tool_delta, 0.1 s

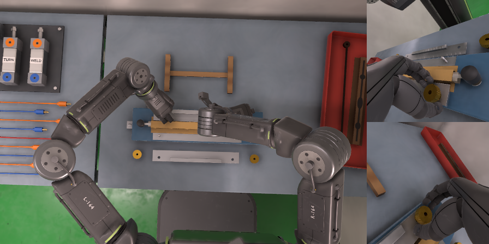R 154 1172 150, 0 100 0, 95 0 31, 35, tips 12 16 104, 19 63 105, 5 63 105, -8 34 55, -18 33 50. L -76 1172 158, 1 100 0, -68 1 73, 34, tips 13 -16 104, 20 -63 105, 5 -63 105, -8 -33 55, -18 -33 50. Base. Camera 1240, 0 99 11, 100 0 0

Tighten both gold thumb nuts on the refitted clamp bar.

R500501499500501477500t500500500i500499500m500500500r500500500l500500500 L500500499500500478501t500500500i500500501m500500500r500500500l501501501 B500500500
